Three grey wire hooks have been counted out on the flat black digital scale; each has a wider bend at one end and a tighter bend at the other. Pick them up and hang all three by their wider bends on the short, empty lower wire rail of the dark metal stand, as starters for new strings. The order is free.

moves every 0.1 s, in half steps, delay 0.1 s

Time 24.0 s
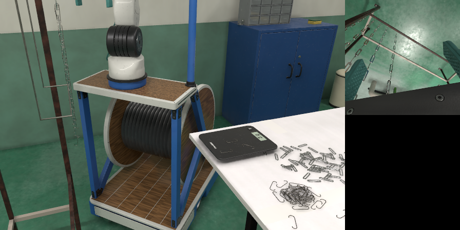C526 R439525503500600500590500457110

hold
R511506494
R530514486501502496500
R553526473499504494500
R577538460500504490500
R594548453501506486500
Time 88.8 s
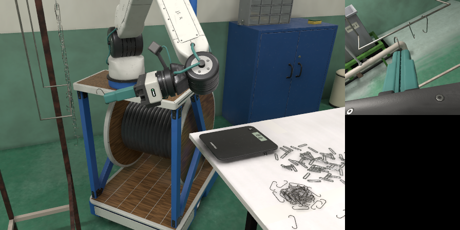C526 R457567412402518491492506599000

R444504477510490521500
R461504483506494511500
R475504490
R489504495
R496502499
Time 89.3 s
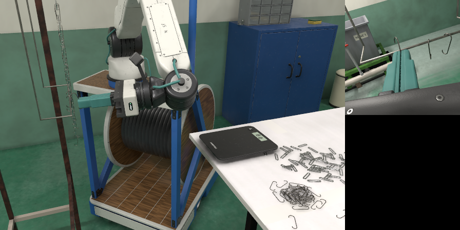C526 R448568408401509487487500599000

hold
hold
R497504497
R491508494
R491512494
R495512497
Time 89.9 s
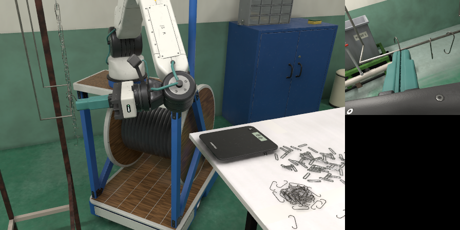C526 R446569407401509487487500599000

R496514499
R496514499
R498514500
R502512500
R502508502
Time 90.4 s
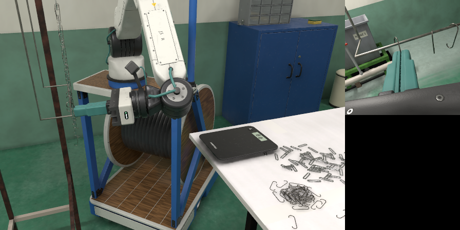C526 R446573407401509487487500599000

hold
hold
hold
R500500500500500500524
hold
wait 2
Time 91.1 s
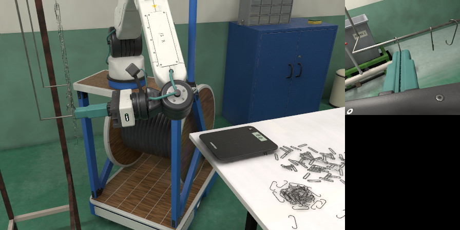C526 R446573407401508487487500599002

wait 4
R500500500
R502498500
R506498501
R507496504
R507496504
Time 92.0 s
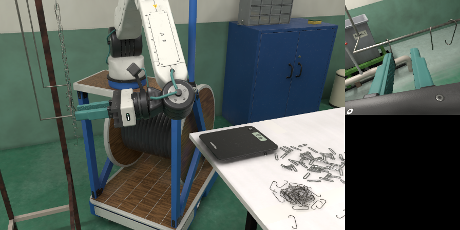C526 R447573407401509487487500599024

R507494504
R500500500
hold
hold
hold
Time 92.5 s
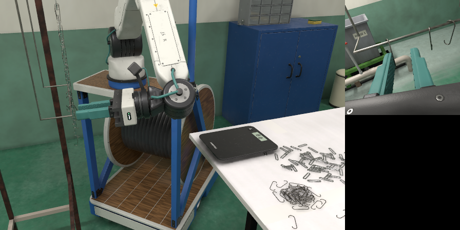C526 R447573407401509487487500599024

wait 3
R502500500
R504500501
R506500499
R508500500
R509500498
R511498494
R512498492
R514498493
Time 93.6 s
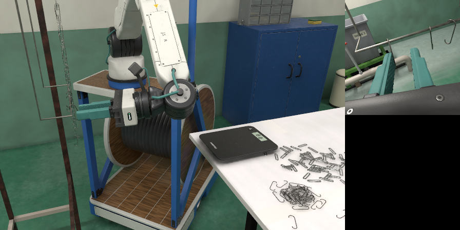C526 R447573406401509488488500599024

hold
hold
R498500500
hold
hold
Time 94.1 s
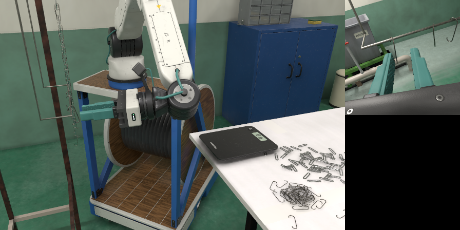C526 R449573406401509487487500599024

hold
hold
hold
hold
hold
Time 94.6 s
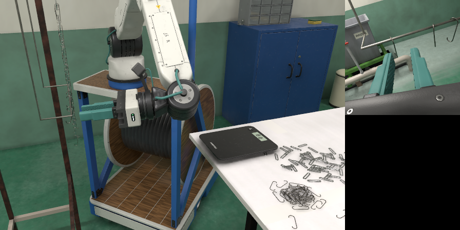C526 R449573406401508487487500599024

hold
hold
R518496504500500498526
R536494506
R553490512
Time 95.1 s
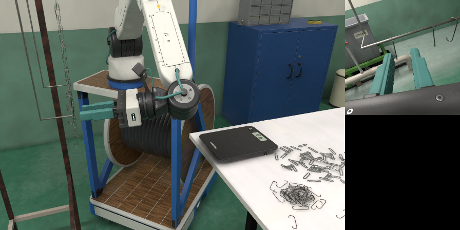C526 R451573406401509487487500599024

R562486516
R563478520
R552478524
R535480520
R522486513
